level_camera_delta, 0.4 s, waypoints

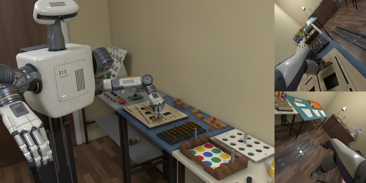R -290 382 634, 0 100 0, 76 0 -65, 96, tips 15 -12 123, 21 106 124, 4 106 125, -13 107 122, -28 104 102. L 86 700 1500, 11 99 -9, -39 13 91, 0, tips 15 -41 124, 25 -53 126, 6 -53 125, -10 -43 56, -22 -41 51. Base. Camera 751, -2 34 94, 100 5 0

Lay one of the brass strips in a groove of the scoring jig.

R500500500 L498509499499499502501t509451464i491529483m498523484r500500500l500500500 B500500500
